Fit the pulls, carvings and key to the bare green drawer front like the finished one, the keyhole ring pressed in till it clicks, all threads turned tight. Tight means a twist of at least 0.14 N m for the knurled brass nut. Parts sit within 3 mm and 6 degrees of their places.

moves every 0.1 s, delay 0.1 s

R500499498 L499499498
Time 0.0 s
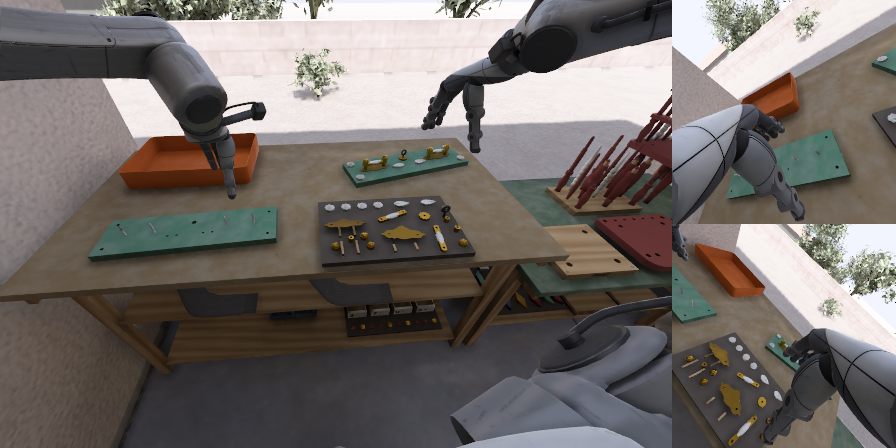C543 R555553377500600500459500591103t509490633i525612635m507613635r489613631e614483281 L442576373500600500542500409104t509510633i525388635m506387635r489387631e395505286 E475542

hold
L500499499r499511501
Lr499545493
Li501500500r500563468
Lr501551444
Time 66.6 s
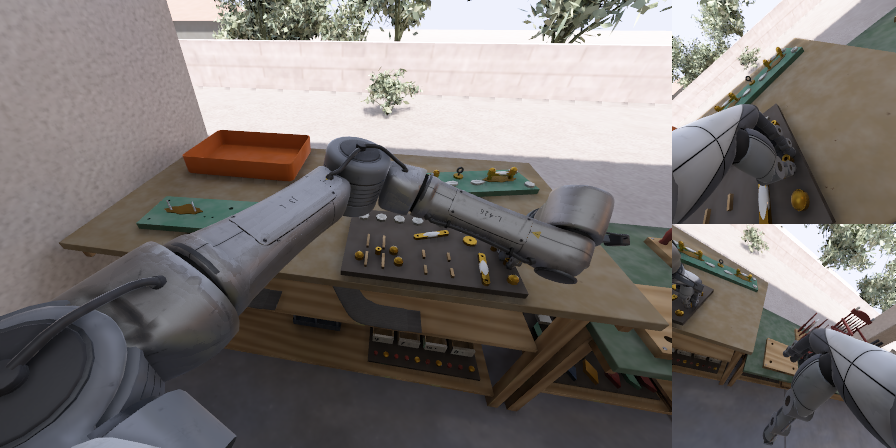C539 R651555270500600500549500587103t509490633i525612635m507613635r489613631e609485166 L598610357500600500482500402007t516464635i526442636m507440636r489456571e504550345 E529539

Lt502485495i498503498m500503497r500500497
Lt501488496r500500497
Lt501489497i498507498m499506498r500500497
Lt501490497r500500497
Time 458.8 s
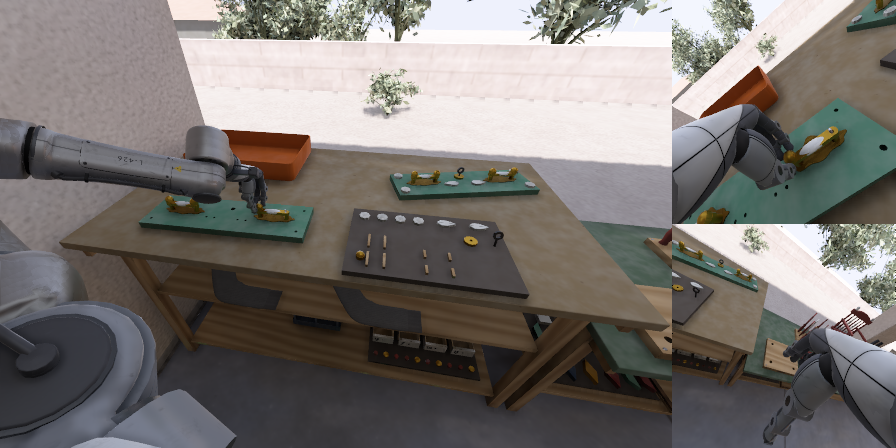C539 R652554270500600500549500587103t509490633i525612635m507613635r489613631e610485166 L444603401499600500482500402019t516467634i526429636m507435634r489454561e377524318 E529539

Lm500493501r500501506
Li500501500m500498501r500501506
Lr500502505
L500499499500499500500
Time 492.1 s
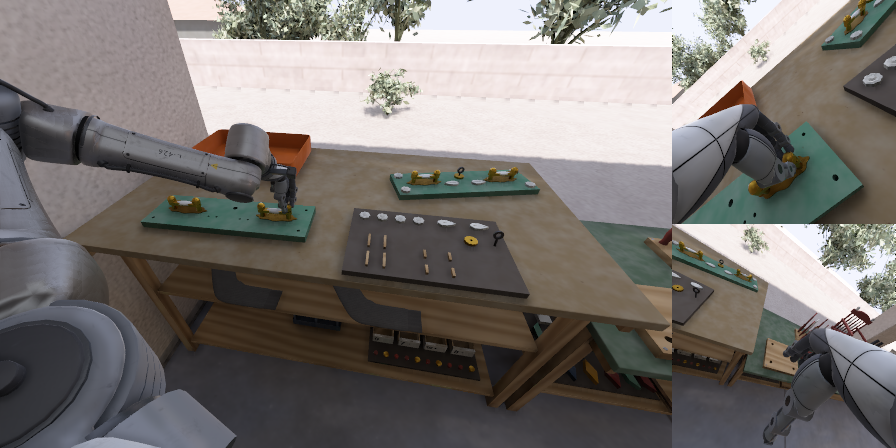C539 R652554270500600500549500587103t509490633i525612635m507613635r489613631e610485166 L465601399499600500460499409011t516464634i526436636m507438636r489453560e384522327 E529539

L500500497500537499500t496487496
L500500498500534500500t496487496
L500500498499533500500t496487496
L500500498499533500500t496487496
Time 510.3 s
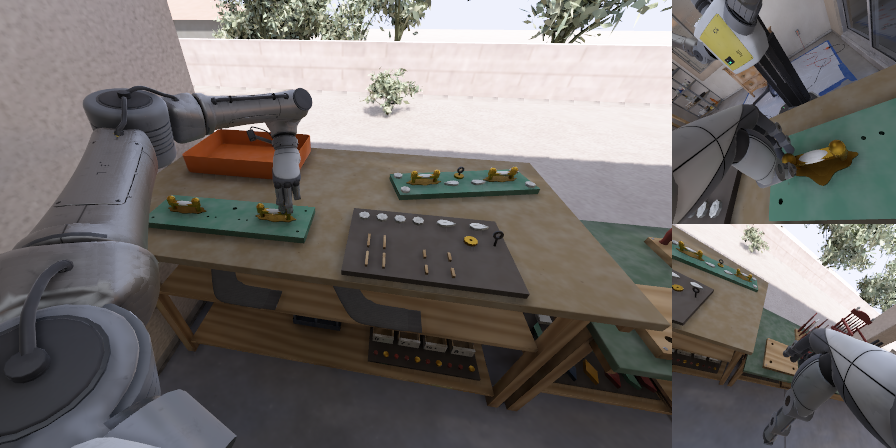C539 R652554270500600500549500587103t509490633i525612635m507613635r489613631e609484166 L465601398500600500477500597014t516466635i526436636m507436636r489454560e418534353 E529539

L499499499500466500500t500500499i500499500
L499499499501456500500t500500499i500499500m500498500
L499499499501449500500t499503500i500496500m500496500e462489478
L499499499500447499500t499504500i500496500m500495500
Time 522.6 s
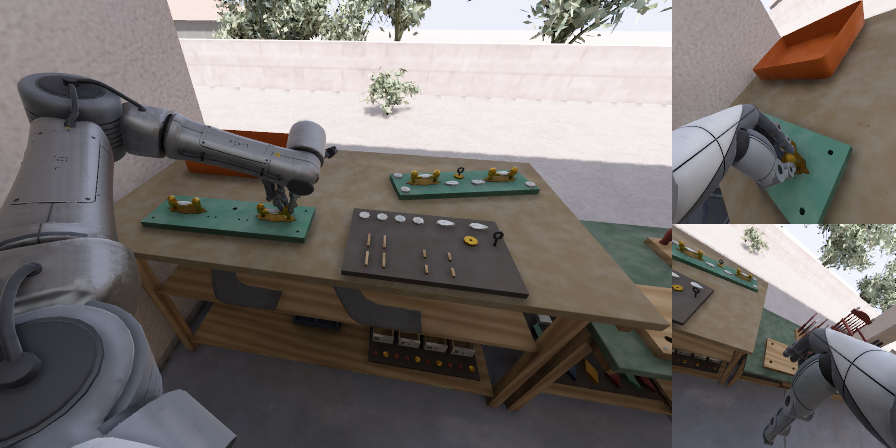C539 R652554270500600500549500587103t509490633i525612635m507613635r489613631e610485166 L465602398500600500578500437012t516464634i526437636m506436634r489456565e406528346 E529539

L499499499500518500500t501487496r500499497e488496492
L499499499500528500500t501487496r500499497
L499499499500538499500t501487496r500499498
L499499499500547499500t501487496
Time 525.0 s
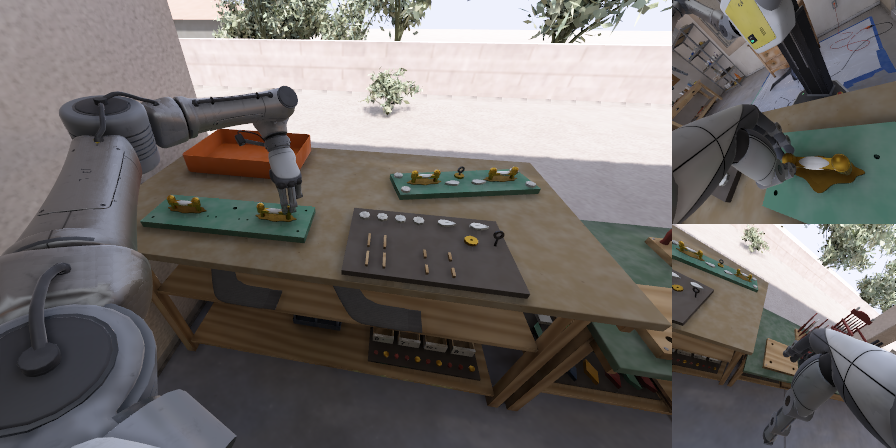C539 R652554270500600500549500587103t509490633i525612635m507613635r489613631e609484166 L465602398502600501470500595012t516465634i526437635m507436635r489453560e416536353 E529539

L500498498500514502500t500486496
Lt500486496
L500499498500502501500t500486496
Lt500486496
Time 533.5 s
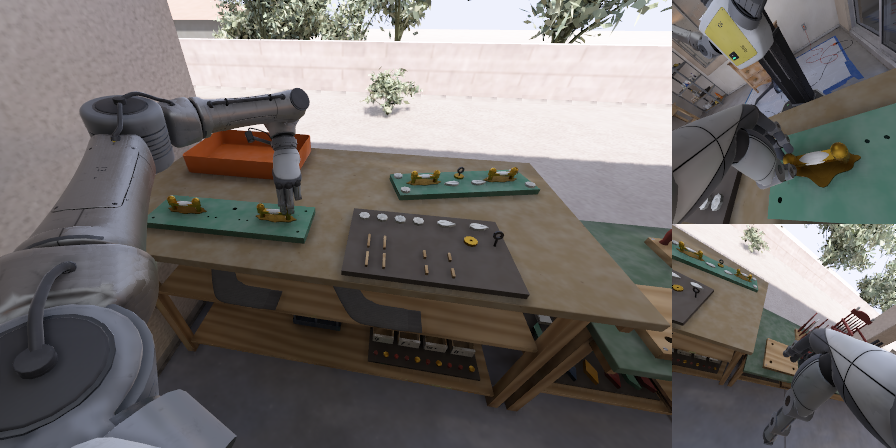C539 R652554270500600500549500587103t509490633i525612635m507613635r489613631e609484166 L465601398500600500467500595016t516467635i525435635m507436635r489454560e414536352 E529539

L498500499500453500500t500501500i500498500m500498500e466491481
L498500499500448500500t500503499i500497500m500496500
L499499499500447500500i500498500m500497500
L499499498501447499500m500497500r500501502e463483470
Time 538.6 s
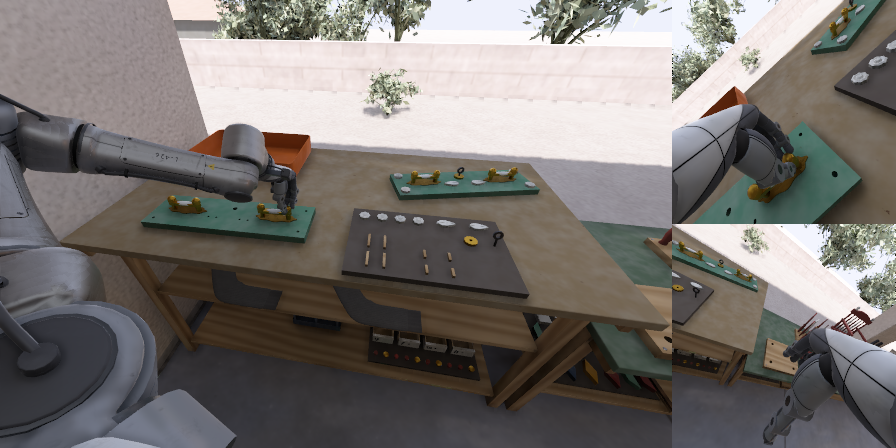C539 R652554270500600500549500587103t509490633i525612635m507613635r489613631e610485166 L465602398499600500451499413012t516464634i525436635m506437636r489453560e383526327 E529539

L499499499500541499500t500487496
L499499500500538499500t500487496
L499499500500537500500t500488497
L500499499500538500500t500487496
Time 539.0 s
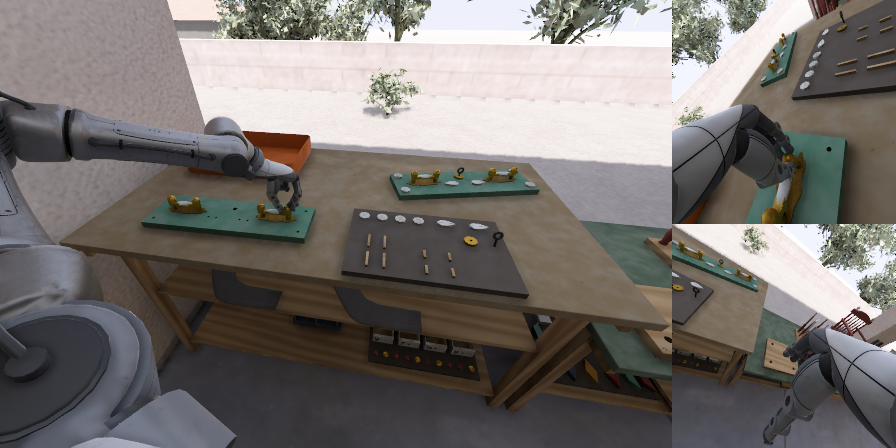C539 R652555270500600500549500587103t509490633i525612635m507613635r489613631e610485167 L465602399499600500412500453012t516464634i526436635m507437635r489453560e384524328 E529539

L500500499499539500500t500488497
L500499499499544500500t500487496m500508497
L500499498499551500500t500487496
L500499498499554500500t500487496
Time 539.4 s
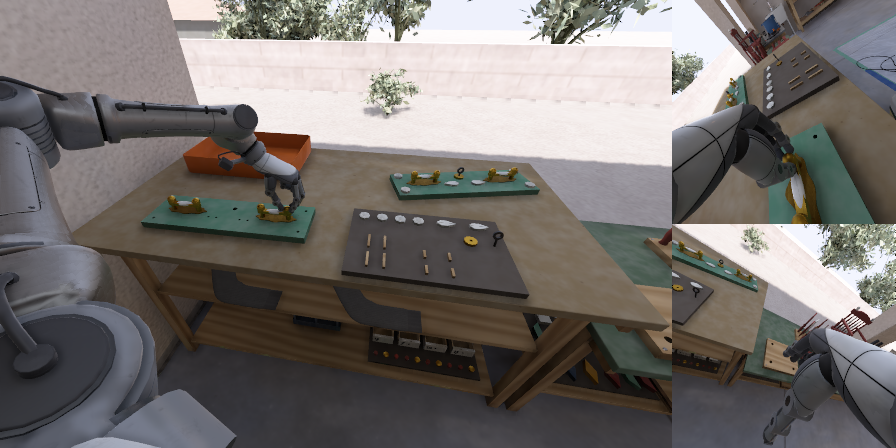C539 R652554270500600500549500587103t509490633i525612635m507613635r489613631e610484166 L465602399500600500401500516012t516464634i526435635m506437635r489453560e393529337 E529539

L500499498500554500500t500487496e541515533
L500499498500554501500t499487496m500506497
L499499498500553501500t499487496i498509497m500504498
L499500498499547501500t499487496
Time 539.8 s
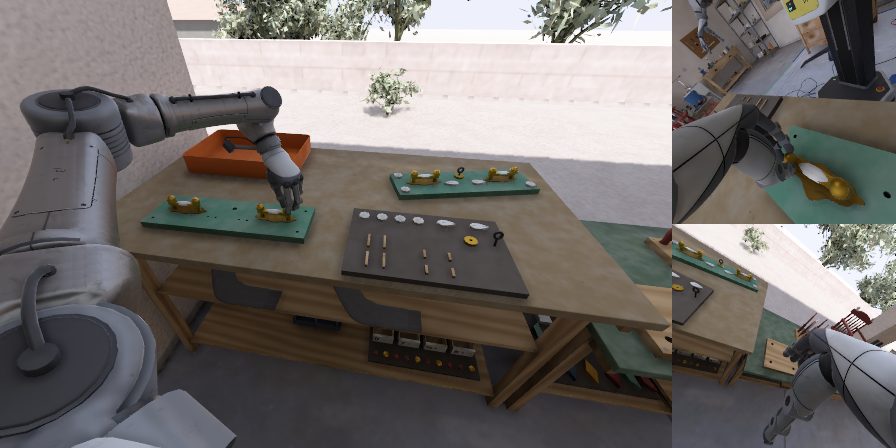C539 R652554270500600500549500587103t509490633i525612635m507613635r489613631e609484166 L465602398501600501442500581010t516464634i526434636m506440634r489453560e409535349 E529539

L499500498500539502500t499487496i498511496e533506516
L498500498500529502500t499488496
L497500499500520501500t499488496
L497501499500511501500t499487496m500498501
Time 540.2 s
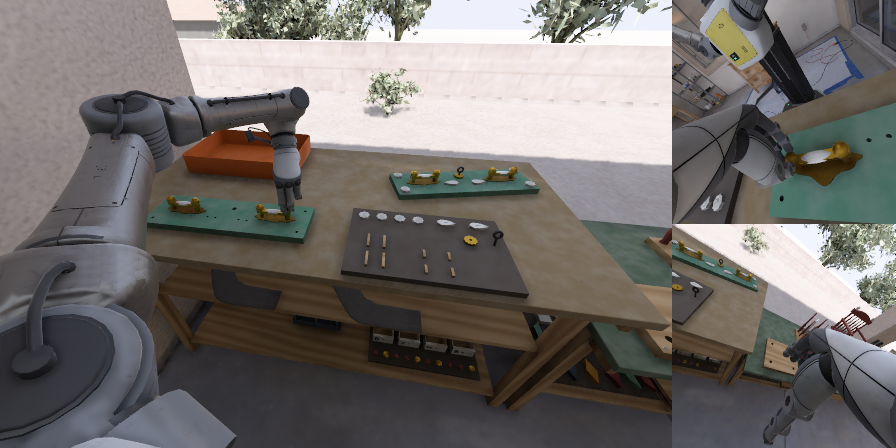C539 R652554270500600500549500587103t509490633i525612635m507613635r489613631e609484166 L465601398501600500484501599008t516463634i525434636m506444632r489453560e418536354 E529539

Lt499488496
Lt499488496i499512496m501497502
Lt499488496
Lt499490497i499510497
L496500499501498501500t499496499i499503499m500499500
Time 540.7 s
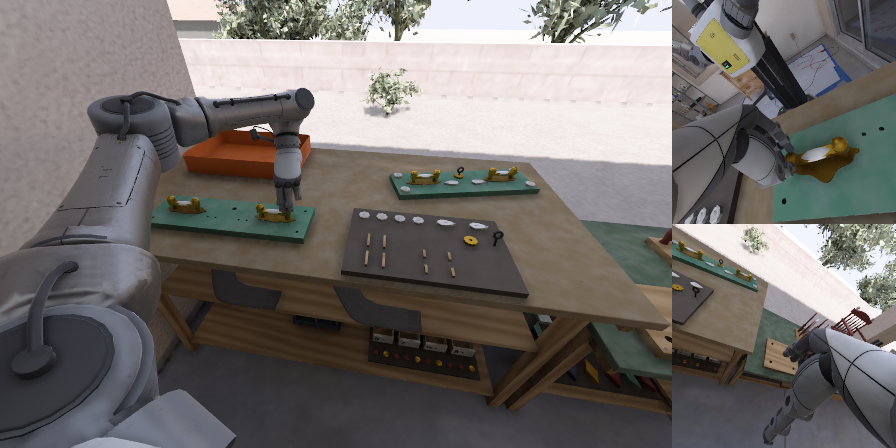C539 R652554270500600500549500587103t509490633i525612635m507613635r489613631e609484166 L466601398501600499487501599008t516463634i526434636m506444633r489453560e419537354 E529539

L496500499501495501500t500501500i499500500
L496500499500490500500i499499500
L496499499500486500500t500501500m500499500
L497499500501485501500i500499500m500498500
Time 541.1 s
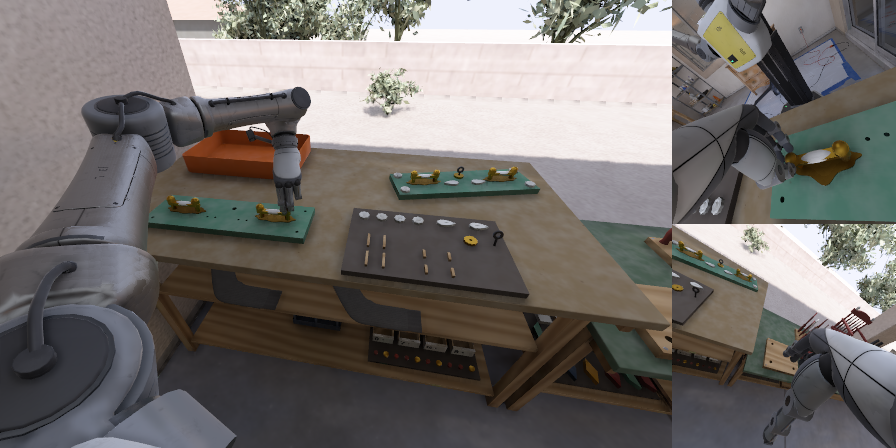C539 R652554270500600500549500587103t509490633i525612635m507613635r489613631e609484166 L465601398501600499475501597011t516465634i525433636m506443633r489453560e416536353 E529539

L497500499501485501500t500502500i500497500m500496500
L497501499500487500500t499505500i500496500m500491501r500501503
L497502500500490500500m501487502r500501505
L497503500501493500500i500499500m501485503r500501506
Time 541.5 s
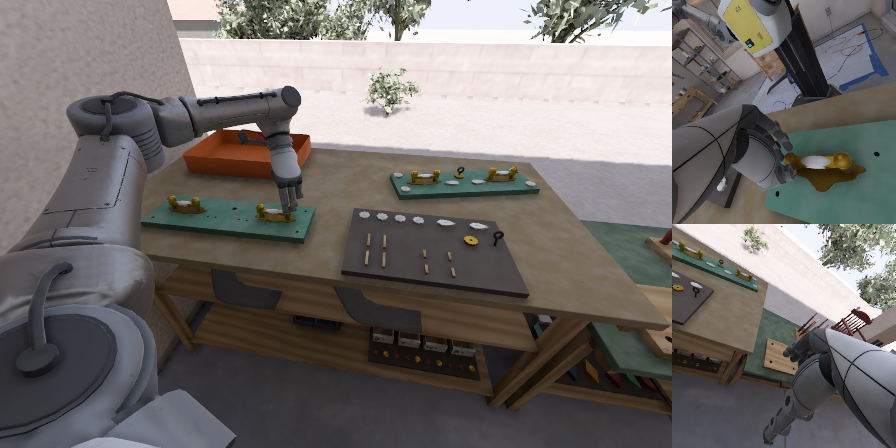C539 R652554270500600500549500587103t509490633i525612635m507613635r489613631e609484166 L465602398500600500458501591022t515469634i525429636m506434634r489454563e413536352 E529539

L498502500501495500500m501494502r500501506
Lm500500501r500502505
Lr500502504
hold
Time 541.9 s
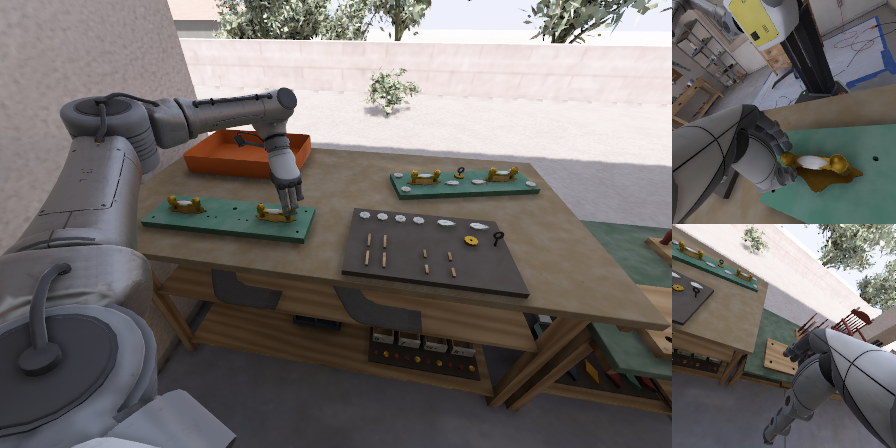C539 R652554270500600500549500587103t509490633i525612635m507613635r489613631e610484166 L465602398500600500454500589025t515470634i525429636m507429635r489456571e412536351 E529539

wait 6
L501499497
hold
L500499497
hold
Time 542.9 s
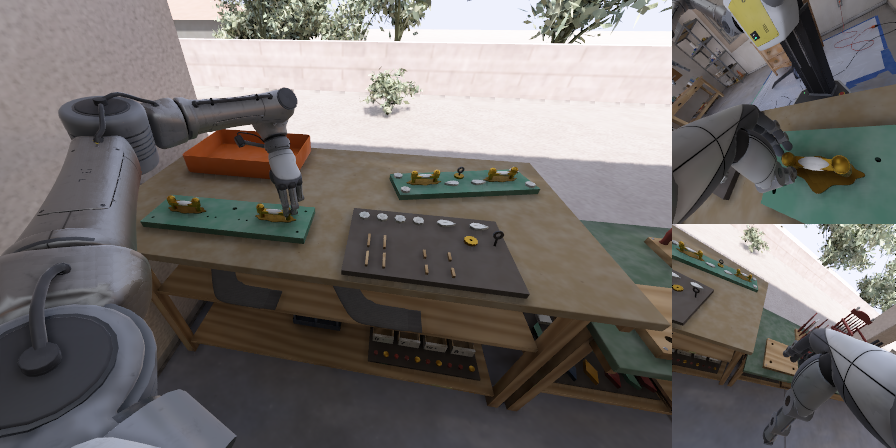C539 R652554270500600500549500587103t509490633i525612635m507613635r489613631e610484166 L465602398500600500455500589025t515470634i525429636m507429635r489456571e412536351 E529539

hold
hold
Lt500498501i500505500m500504500
Lt501496501i500506500m500505500
Lt501496500i500506500m500505500
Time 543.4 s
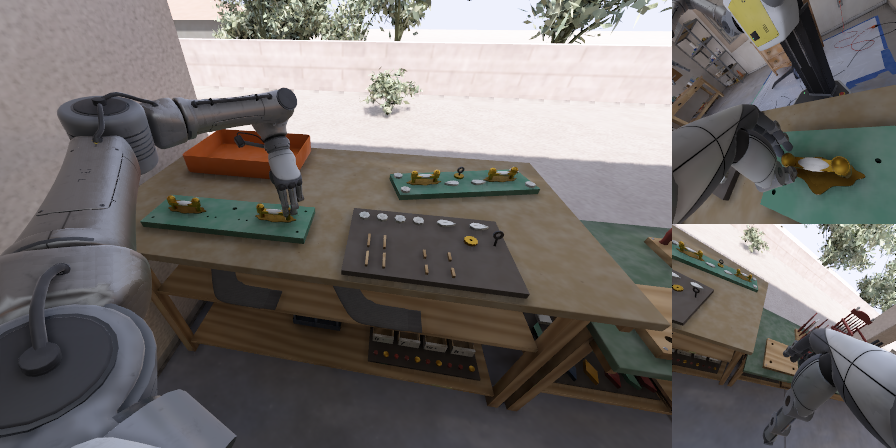C539 R652554270500600500549500587103t509490633i525612635m507613635r489613631e610484166 L465602398500600500454500589020t515468635i525433636m507432635r489456571e412536351 E529539

Lt501494500i500506500m500505500
Lt500499500i500506500m500505500
Li500501500m500506500
Lt501487496i499507497m500505497r500500499
Lt503474491i498512495m499509495r500500497
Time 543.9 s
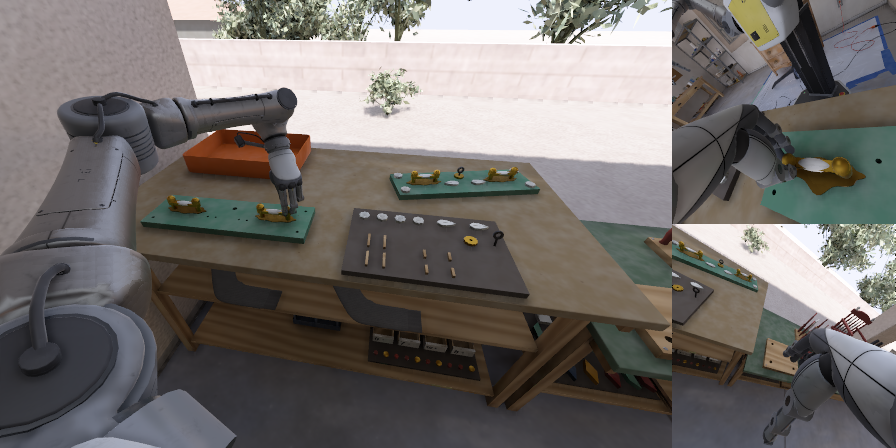C539 R652554270500600500549500587103t509490633i525612635m507613635r489613631e609484166 L465602398500600500455500589015t515468635i526436636m507437636r489456571e412536351 E529539

Lt503470488i497514494m499511493
Lt503476492i497512496m499509496r500500497
Lt502477492m500509496r500500497
Lt503474490i497514495m500510495r500500497
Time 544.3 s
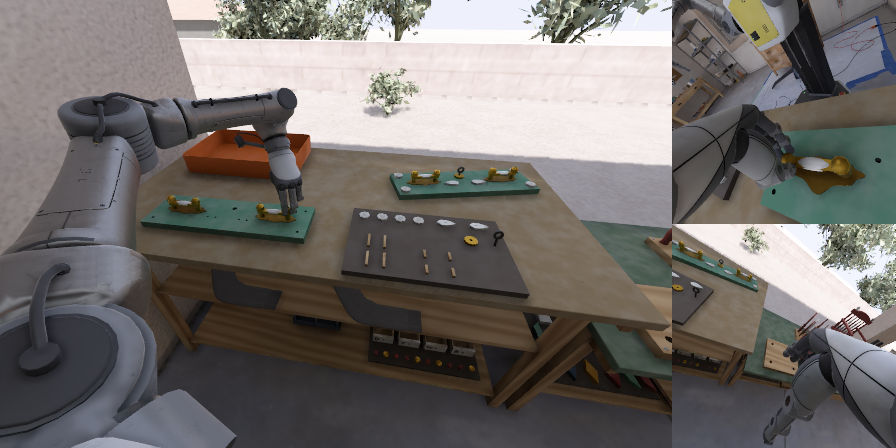C539 R652554270500600500549500587103t509490633i525612635m507613635r489613631e610484166 L465602398500600500455500589012t516465634i526437636m506437635r489456567e412536351 E529539

Lt503472489i497515494m500511494r500500497
Lt503472489r500499497
Lt502476491i497513495m499509495r500499497
Lt502477492m499509496
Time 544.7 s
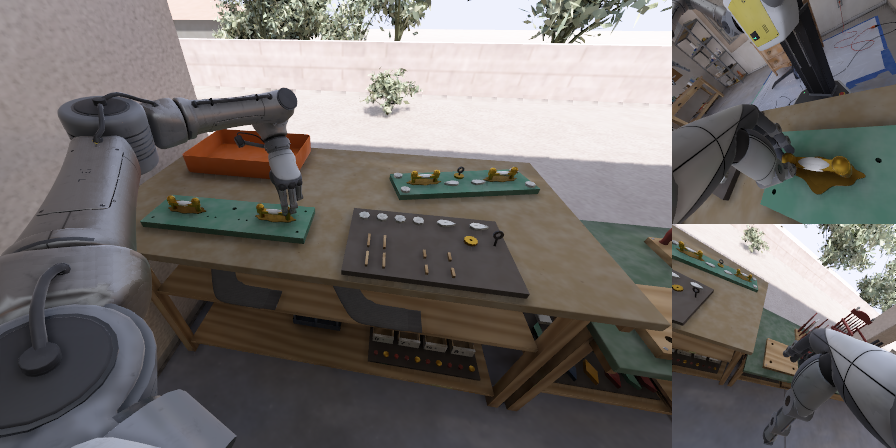C539 R652554270500600500549500587103t509490633i525612635m507613635r489613631e609484166 L465602398500600500455500589012t516465634i526437636m507437635r489456563e412536351 E529539

L499499499500507500500t502477492i498512495r500499498e508499503
L500499499500518500500t502477492
L500499499500526501500t502477492i498513495r499499499
L500499499500529501500t502477492m500508496r499499499
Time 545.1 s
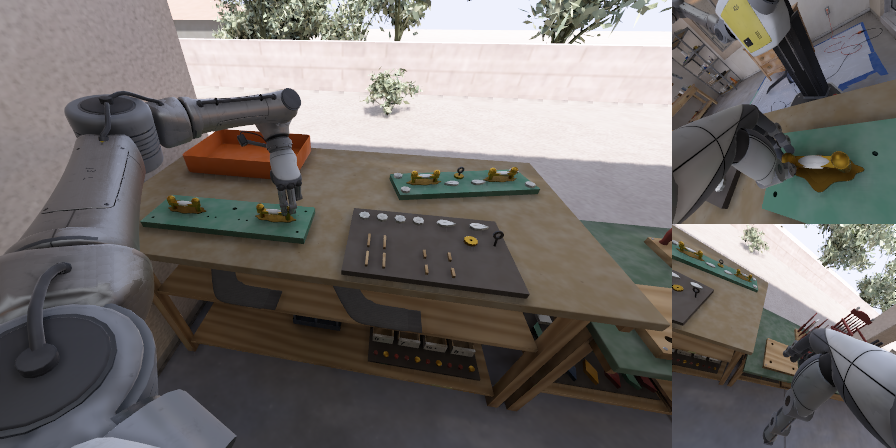C539 R652554270500600500549500587103t509490633i525612635m507613635r489613631e609484166 L465602398501600500471500596011t516465634i527437636m506438635r489455561e416537353 E529539

L499499499500530500500t502478492e519502507
L499499499500530500500t502476491i496514495m500509496
L499498499500523501500t503473489i496516494m500510495e514498504
L499499499500511501500t503470487i496518493m500511494
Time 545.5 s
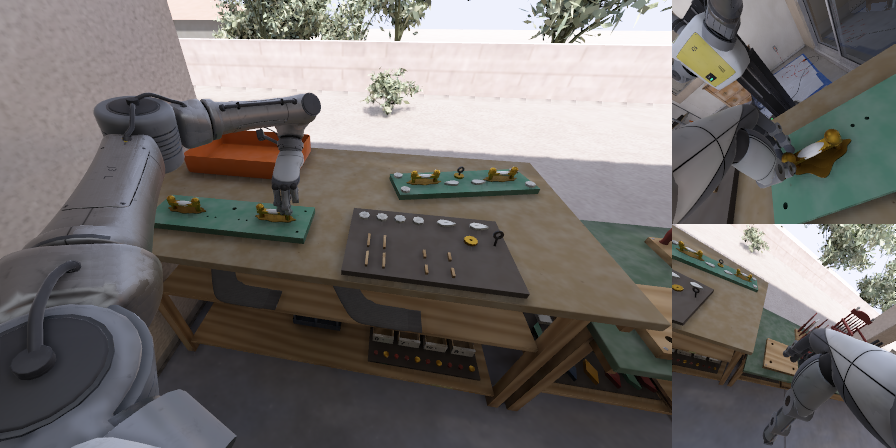C539 R652554270500600500549500587103t509490633i525612635m507613635r489613631e609484166 L465602398500600500513500599010t516464634i526437636m506439635r488454560e422537355 E529539

Lt503470487
Lt503471487
L499499499501500500500t503471487
Lt503471487
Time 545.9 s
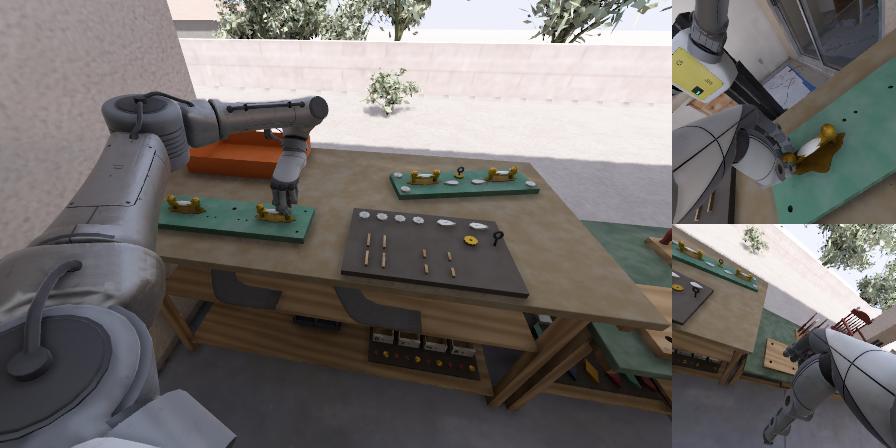C539 R652554270500600500549500587103t509490633i525612635m507613635r489613631e609484166 L465602398500600499519501598010t516463634i526437636m506438635r488454560e423537355 E529539

Lt502471488
Lt501485495i498509497m500506497
Lt500499500i500500501m500501500
Lt500501500i500499500m500499500
hold
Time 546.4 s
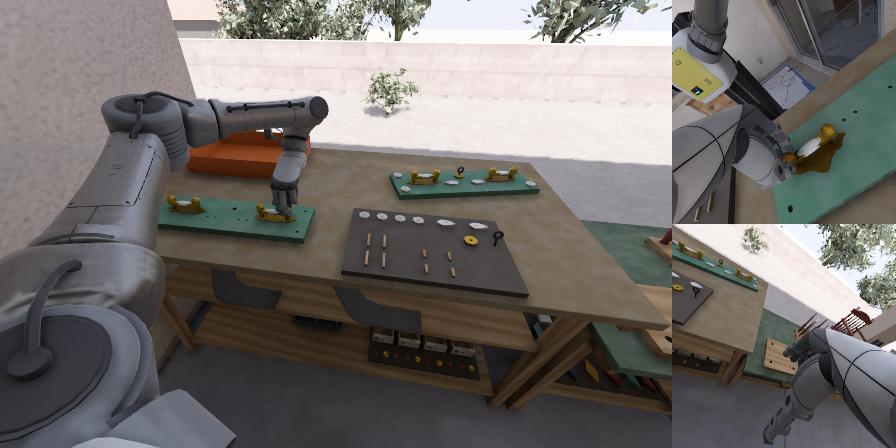C539 R652554270500600500549500587103t509490633i525612635m507613635r489613631e609484166 L465602398500600500519500598012t516465634i527436637m506438635r488454560e423536355 E529539

L499499499t500500499i500499499m500499499
Lm500499500
Lt499504500i500495500m500494500r500500501
Lt499505500i499494500m500492500r500502505
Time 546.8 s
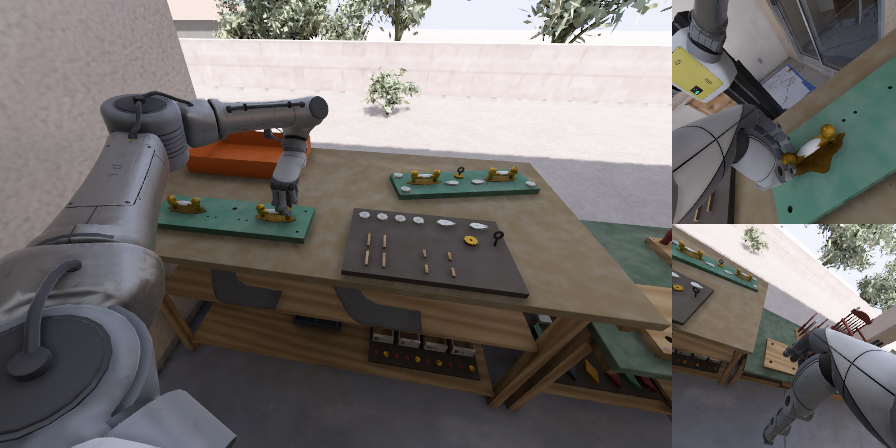C539 R652554270500600500549500587103t509490633i525612635m507613635r489613631e609484166 L465602398500600500519500598015t516466634i527434636m506436635r488454560e423536355 E529539

Lr501503507
Lt500501501m501498501r501502507
Lr500501506
Lt500499500r500500504
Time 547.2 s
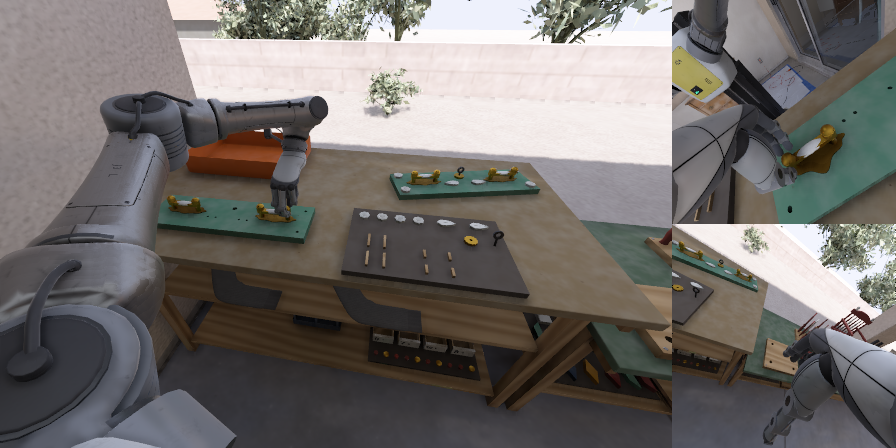C539 R652554270500600500549500587103t509490633i525612635m507613635r489613631e609484166 L465602398500600500519500598026t515471634i526429636m507429635r489457568e423536355 E529539

L500499499500497500500t500499500i500501500
L500498498500493500500
L500498498500486500500
L500499499500478500500
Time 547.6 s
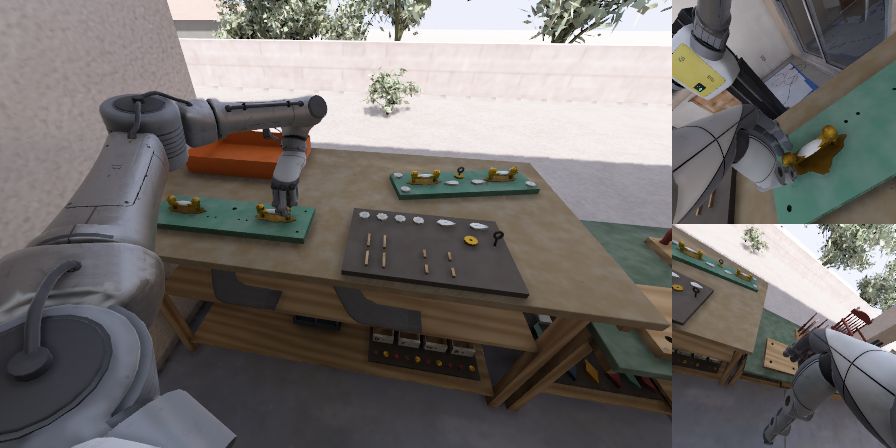C539 R652554270500600500549500587103t509490633i525612635m507613635r489613631e609484166 L465602398500600500512500599024t515470634i526429636m507429636r489457571e421536355 E529539

L500499499500472500500e490497496
L499499499500471499500
L499499499500474499500
L499500499500481499500
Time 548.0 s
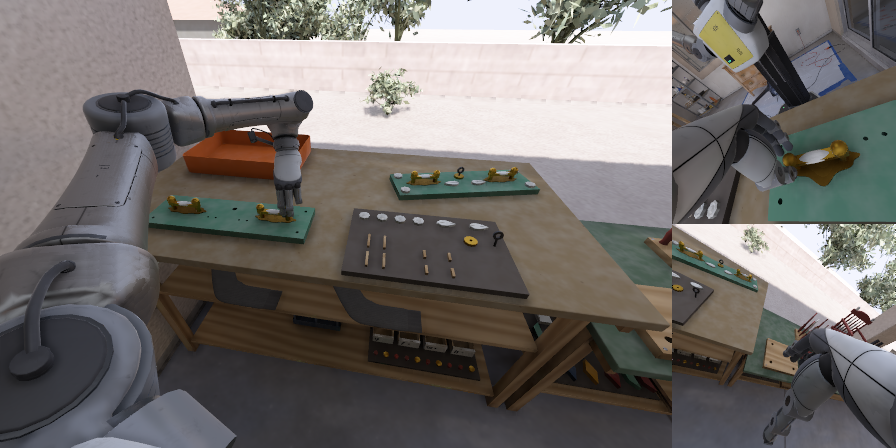C539 R652555270500600500549500587103t509490633i525612635m507613635r489613631e609484166 L465602398500600500472500596024t515470635i526430636m507429636r489457571e416535352 E529539

L499500500500487500500
L499500500500492500500
L500499499500495499500
hold
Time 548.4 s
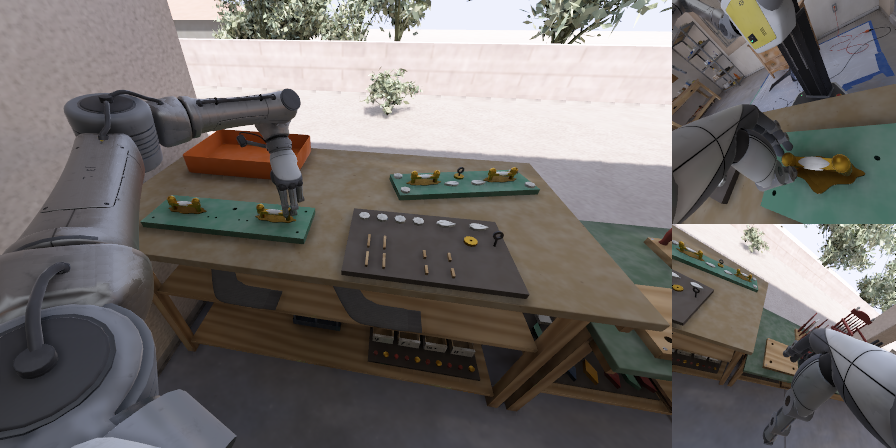C539 R652555270500600500549500587103t509490633i525612635m507613635r489613631e610484166 L465603398500600500456500590024t515470635i526430636m507429636r489457571e413535351 E529539

hold
hold
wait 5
L499499500
L498499500
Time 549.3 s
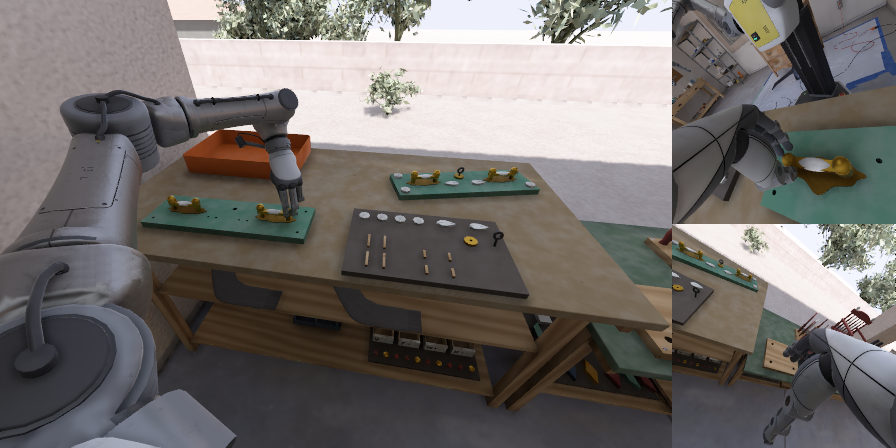C539 R652554270500600500549500587103t509490633i525612635m507613635r489613631e610484166 L465603398500600500455501589024t515470635i526430636m507429636r489457571e413535351 E529539

hold
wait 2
Lt501496500i500505500m500504500
Lt501494500i500507500m500506500
Li500507500m500506500
